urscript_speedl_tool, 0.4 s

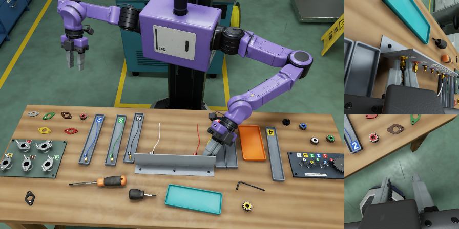R -402 796 901, -13 93 -35, -94 0 34, 38. L 128 910 539, -55 57 -61, -75 -67 5, 8. Base. Camera 950, 0 78 63, 100 0 0

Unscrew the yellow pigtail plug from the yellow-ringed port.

speedl(in_tool([0.000, 0.000, 0.000, 0.00, 0.00, 0.00]), a=5) # right
rq_move(152) # right
speedl(in_tool([0.002, 0.001, 0.000, -0.16, 0.01, -0.14]), a=5) # left
rq_move(207) # left
set_base([0.000, 0.000, -0.002])
